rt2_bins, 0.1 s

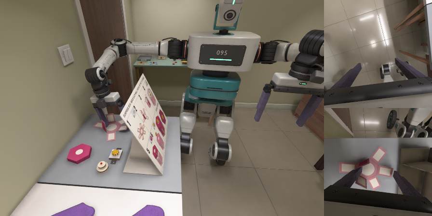R 414 -468 28, 1 21 -98, 5 98 21, 118. L 427 198 171, 0 0 -100, 0 -100 0, 128. Base. Camera 943 -115 512, -82 -19 -55, -22 98 -1

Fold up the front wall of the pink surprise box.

0 128 127 124 115 128 127 26 128 128 128 128 128 128 0 128 128 128
